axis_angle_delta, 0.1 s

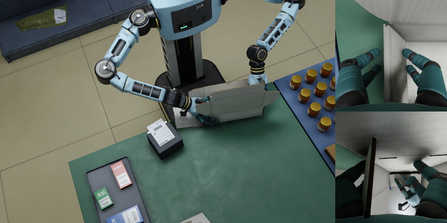R 504 -82 813, 34 72 -60, -92 39 -6, 82, tips 19 -49 131, 19 49 130, -19 44 131, -19 -49 131. L 541 122 825, 57 -20 -79, -28 -96 4, 40, tips 19 28 131, 19 -28 131, -19 -28 131, -19 39 131. Base. Camera 1303 -438 2368, -50 9 -86, 37 92 -12

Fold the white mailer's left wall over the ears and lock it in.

right position: 0.1 -0.1 -1.2; rotation: -0.77 -0.58 0.28 3.8; gripper: 6.7; thumb: 0.0 0.3 0.0; index: 0.0 -0.3 0.1; middle: 0.0 0.0 0.0; ring: 0.0 0.2 0.1
left position: 2.3 -0.7 -0.2; rotation: -0.03 -0.99 0.16 12.5; gripper: 3.2; thumb: 0.0 -0.5 0.0; index: 0.0 0.5 0.0; middle: 0.0 0.5 0.0; ring: 0.0 -0.1 0.1
base: 0.0 0.0 0.0
